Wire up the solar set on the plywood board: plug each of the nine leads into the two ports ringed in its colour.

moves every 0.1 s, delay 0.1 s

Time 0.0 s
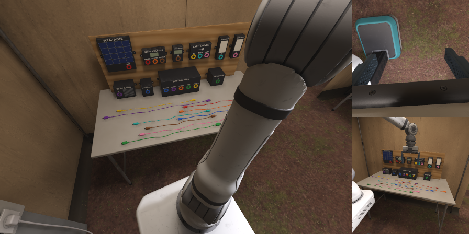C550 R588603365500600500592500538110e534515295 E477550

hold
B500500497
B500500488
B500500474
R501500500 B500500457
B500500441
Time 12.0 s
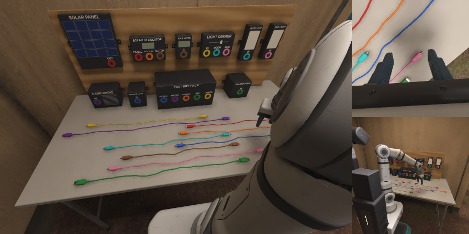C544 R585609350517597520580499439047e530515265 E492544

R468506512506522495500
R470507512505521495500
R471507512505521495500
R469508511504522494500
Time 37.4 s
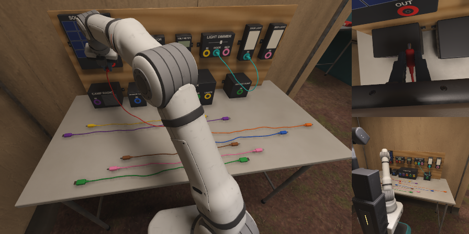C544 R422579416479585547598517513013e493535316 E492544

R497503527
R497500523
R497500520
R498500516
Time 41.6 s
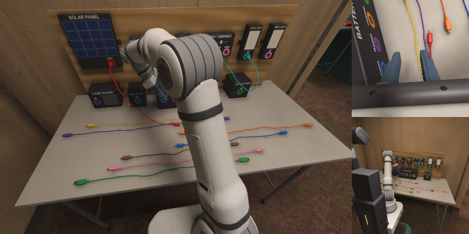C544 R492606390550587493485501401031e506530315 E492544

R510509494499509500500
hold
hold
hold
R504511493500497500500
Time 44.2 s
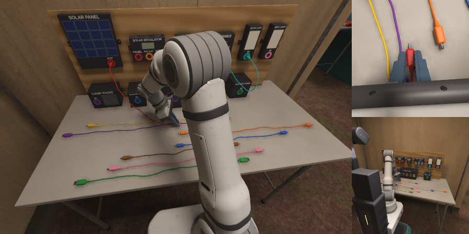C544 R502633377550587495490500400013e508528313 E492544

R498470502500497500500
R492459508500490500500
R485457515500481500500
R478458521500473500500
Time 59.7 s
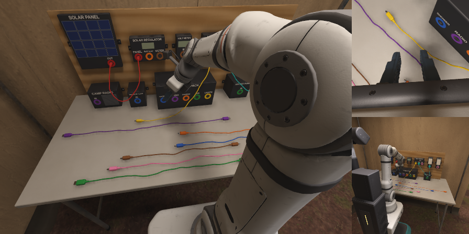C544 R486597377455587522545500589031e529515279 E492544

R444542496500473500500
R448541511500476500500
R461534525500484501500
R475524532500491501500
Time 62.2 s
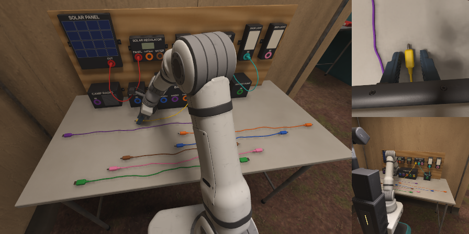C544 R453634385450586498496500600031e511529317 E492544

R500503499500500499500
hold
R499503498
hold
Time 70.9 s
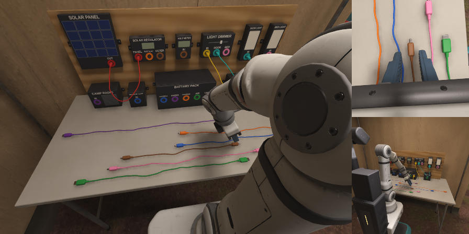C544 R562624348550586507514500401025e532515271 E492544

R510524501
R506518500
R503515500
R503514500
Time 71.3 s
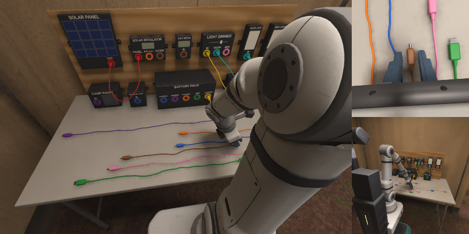C544 R565633348550586507513500401025e532515279 E492544

R502511501
hold
R500503500
R500503500500500501475
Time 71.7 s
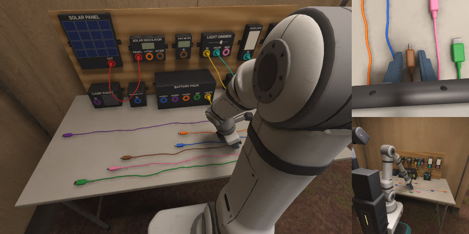C544 R565635348550586507513500401025e533515282 E492544

hold
hold
hold
hold
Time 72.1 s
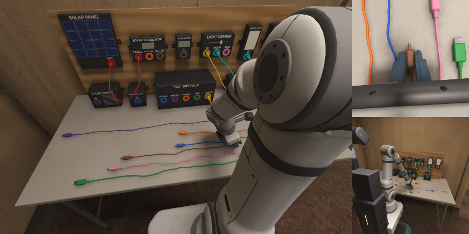C544 R565635349549587508513501401013e533515281 E492544

hold
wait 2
R501488497
R501473494499500500500
R500460484500497500500
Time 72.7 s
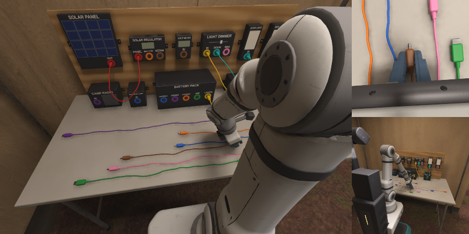C544 R566630347549587507514500401013e532515276 E492544

R497458475500493500500
R486455485500483500500
R474453506499473500500
R466454525499466500500
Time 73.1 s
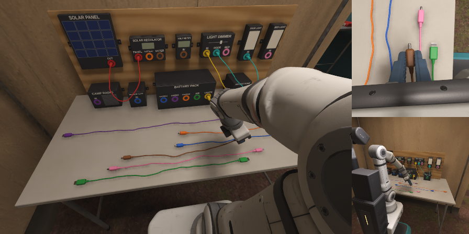C544 R560612343547587518535500406013e532516251 E492544

R463456532500465500500
R464460534500467500500
R467465533500470500500
R470470531500473501500
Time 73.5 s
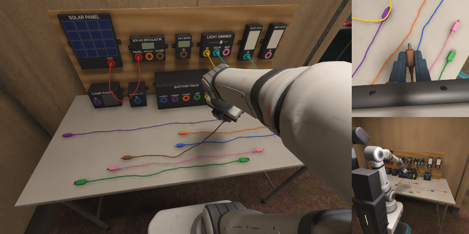C544 R546595355535587536573499431013e534517246 E492544

R471472530500475501500
R468470536500472501500
R464467544500469500500
R462467552500469500500
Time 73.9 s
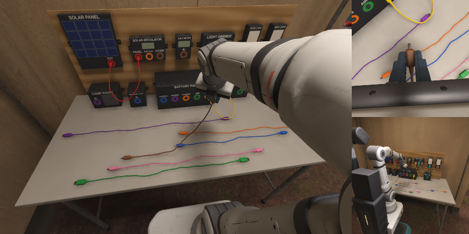C544 R533583370518587546593500464013e534516252 E492544

R463470557501471500500
R466476562501474501500
R469482565500478501500
R474490568500483500500
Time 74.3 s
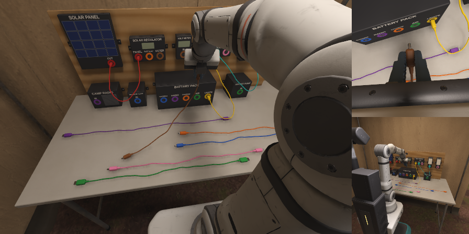C544 R519572394500587549600500500013e531515273 E492544

R478496568501487500500
R484501561501492500500
R489503551501496501500
R494503530
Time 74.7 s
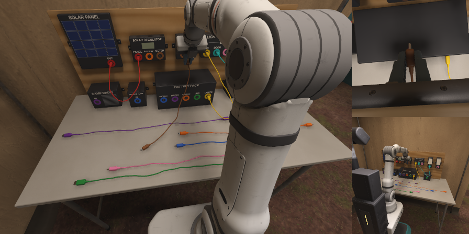C544 R512572418494587549599500513013e528519297 E492544

R498501511
hold
R501500499
hold
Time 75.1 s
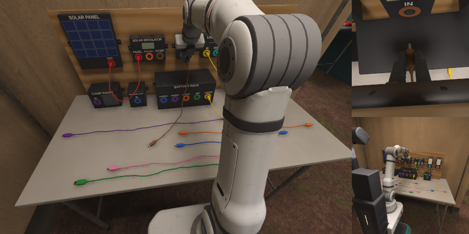C544 R512572421493587550599500513013e528520300 E492544

hold
hold
R500500509493500499500
R500501518487500498500
R499503525485500497500
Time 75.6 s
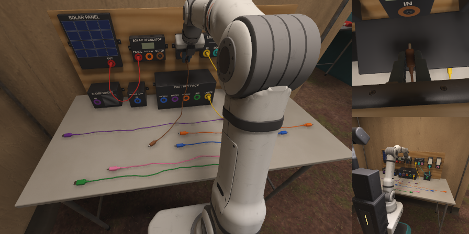C544 R512572424494589545599500513013e527523309 E492544

R499502523488500498500
R498499519
R498501518498500500500
R498500515
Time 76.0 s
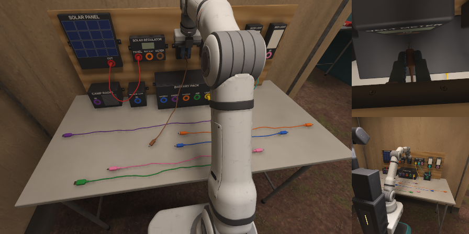C544 R511573432496595532599500513013e525531323 E492544

R498500513
R498500514
R498500518
R497501519
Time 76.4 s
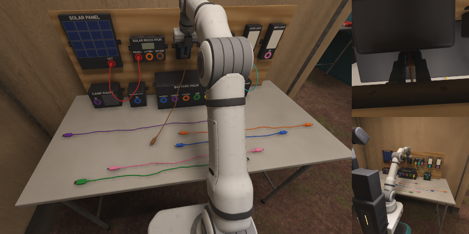C544 R511572436496596528599500513013e524535330 E492544

hold
hold
R498504515
hold
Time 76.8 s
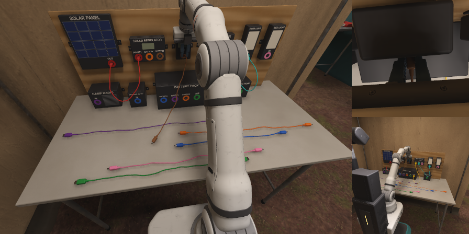C544 R511572437496596528599500513013e524536332 E492544

hold
hold
R498504516
R498504517
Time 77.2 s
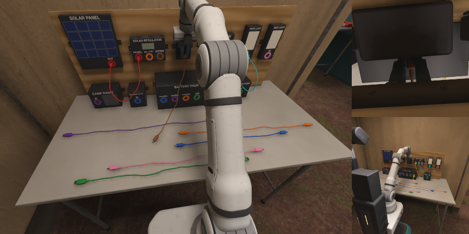C544 R511572437496596528599500513013e524536332 E492544

hold
R498505516
hold
hold
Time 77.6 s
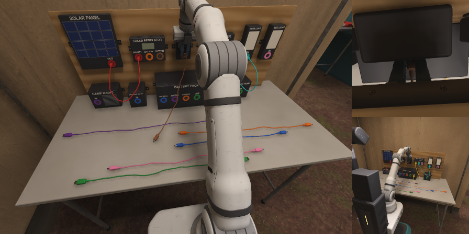C544 R511571437496596528599500513013e524537332 E492544

hold
hold
R498506516
hold
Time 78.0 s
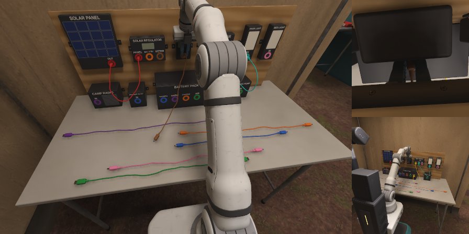C544 R511571437496596528599500513013e524537333 E492544

R498506516
hold
hold
hold
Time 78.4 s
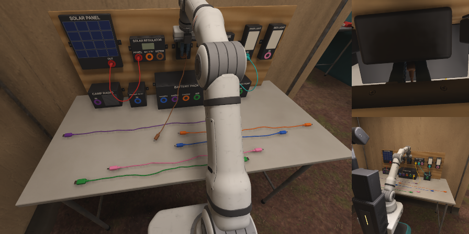C544 R511571438496596528599500513013e524537333 E492544

hold
R499504506
R500502499
R501501497
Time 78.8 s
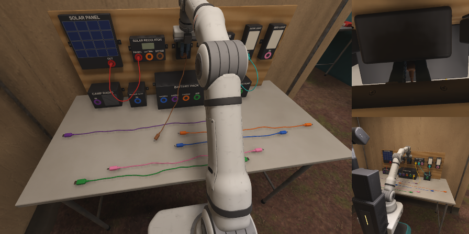C544 R511571437496595531599500513013e524534328 E492544

hold
hold
hold
hold
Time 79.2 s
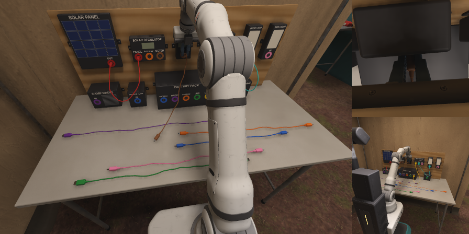C544 R511571436496595532599500513013e525533326 E492544

R501499494
R502500489
R502499490
hold
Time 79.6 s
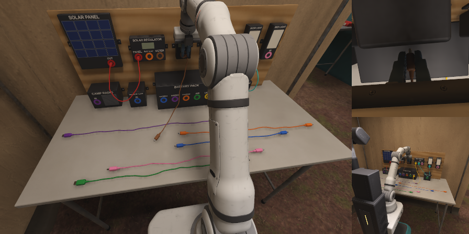C544 R512571433496595532599500513013e525531323 E492544

hold
hold
hold
hold
R500499500
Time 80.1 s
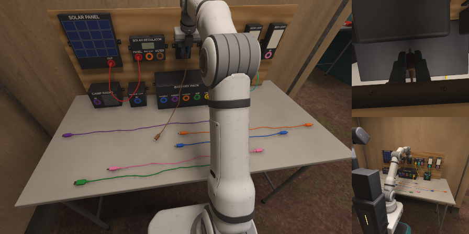C544 R512571433496595532599500513013e525531323 E492544

hold
hold
hold
R499500504
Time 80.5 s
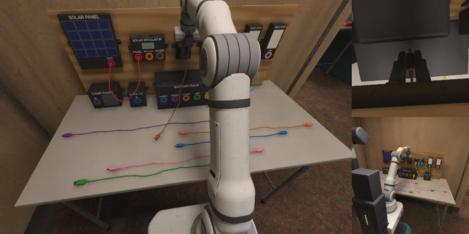C544 R512571433496595532599500513013e525531323 E492544

R498500508
R498501511
R498500510
R499500510500499500500
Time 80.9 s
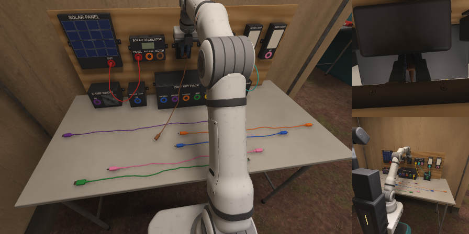C544 R511571436496595532599500513013e524534327 E492544

R498500510
R498500511
hold
hold
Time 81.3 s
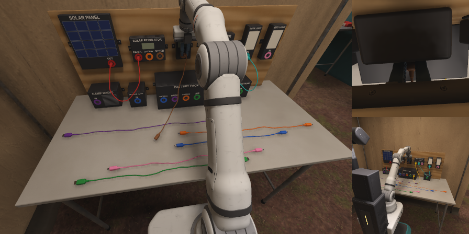C544 R511571437496596528599500514013e524537332 E492544

R499501504
R500501499
R500501498
R500500498
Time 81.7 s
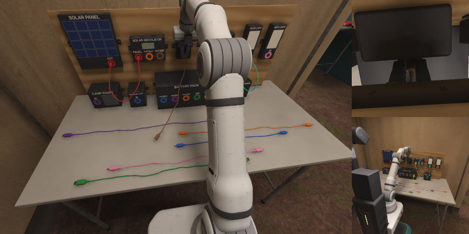C544 R511572436496595532599500514013e525534327 E492544

hold
R500499499
hold
R501500492
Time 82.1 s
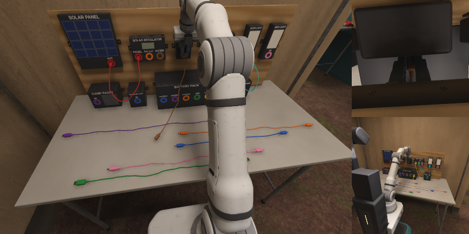C544 R511572436495595532599500514013e525533327 E492544

R503500480
R505502468501502500500
R507507462503504500500
R507516461505506501500
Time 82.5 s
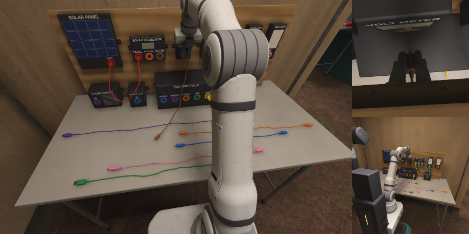C544 R513573425496594534599500511013e526525314 E492544

R509522461508509501500
R510531462510511500500
R510539462511513500500
R510549466512513499500
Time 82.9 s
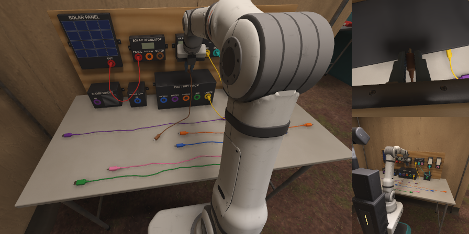C544 R516585410501589546600500497013e528517292 E492544

R510557471512513498500
R508559478510511498500
R506553484508510499500
R505544489507508499500
